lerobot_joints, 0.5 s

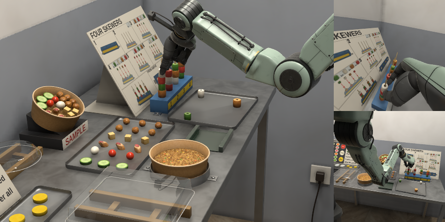R joints -20 31 87 -31 -86 79, 770 147 145, 35 23 -91, 54 -84 0, 10, tips 20 37 148, 20 78 150, 8 54 75, -13 51 67. Torso joints 636. Base. Camera -542 1154 672, 73 -56 -38, -62 -79 -2
{"j1.pos": -19.7, "j2.pos": 30.7, "j3.pos": 87.1, "j4.pos": -30.8, "j5.pos": -85.9, "j6.pos": 78.9, "grip.pos": 9, "thumb_x.pos": 19.6, "thumb_y.pos": 36.8, "thumb_z.pos": 148.0, "index_x.pos": 20.5, "index_y.pos": 78.1, "index_z.pos": 149.7, "middle_x.pos": 8.4, "middle_y.pos": 54.1, "middle_z.pos": 75.4, "ring_x.pos": -13.4, "ring_y.pos": 51.5, "ring_z.pos": 67.3, "t1.pos": 635.8, "forward.pos": 0.0, "left.pos": 0.0, "turn_left.pos": 0.0}

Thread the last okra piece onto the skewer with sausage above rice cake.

{"j1.pos": -15.3, "j2.pos": 22.5, "j3.pos": 98.4, "j4.pos": -17.9, "j5.pos": -81.0, "j6.pos": 60.7, "grip.pos": 12, "thumb_x.pos": 19.6, "thumb_y.pos": 33.1, "thumb_z.pos": 148.0, "index_x.pos": 20.8, "index_y.pos": 78.8, "index_z.pos": 149.7, "middle_x.pos": 8.4, "middle_y.pos": 53.0, "middle_z.pos": 83.6, "ring_x.pos": -13.3, "ring_y.pos": 48.9, "ring_z.pos": 78.4, "t1.pos": 635.8, "forward.pos": 0.0, "left.pos": 0.0, "turn_left.pos": 0.0}
